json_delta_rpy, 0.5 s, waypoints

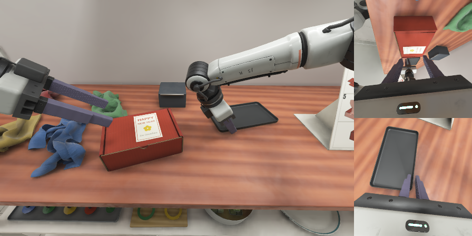R 469 -322 21, -2 -57 -82, -100 5 -1, 16. L 477 72 173, 14 -73 -67, 98 19 0, 70. Base. Camera 152 -24 392, 74 -21 -64, -28 -96 0

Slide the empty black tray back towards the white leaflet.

{"right": {"position": {"x": 3.5, "y": -4.1, "z": 0.0}, "grip": 0.00}, "left": {"rotation": {"roll": 0.1, "pitch": 0.1, "yaw": 0.1}}}
